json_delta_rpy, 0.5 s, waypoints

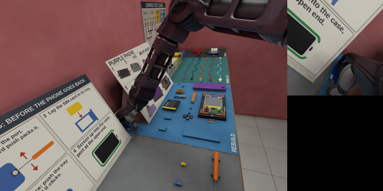R 198 -655 807, 0 0 -100, 47 -88 0, 25, tips 13 14 91, 14 65 92, 5 37 59, -9 34 53, -18 33 48. Base. Camera 404 -184 1201, -49 -75 -45, -79 59 -12

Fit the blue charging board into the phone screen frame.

{"arm": {"position": {"x": -21.3, "y": 49.1, "z": 42.1}, "rotation": {"roll": -0.1, "pitch": 0.1, "yaw": 0.4}, "grip": 0.12, "thumb": {"thumb_x": 0.2, "thumb_y": 3.2, "thumb_z": -0.1}, "index": {"index_x": 0.6, "index_y": -4.7, "index_z": -1.1}, "middle": {"middle_x": 0.0, "middle_y": 0.0, "middle_z": -4.5}, "ring": {"ring_x": 0.1, "ring_y": -0.1, "ring_z": -3.0}, "little": {"little_x": 0.1, "little_y": 1.0, "little_z": -3.1}}, "base": {"forward": -0.4, "left": -0.5, "turn_left": 0.0}}
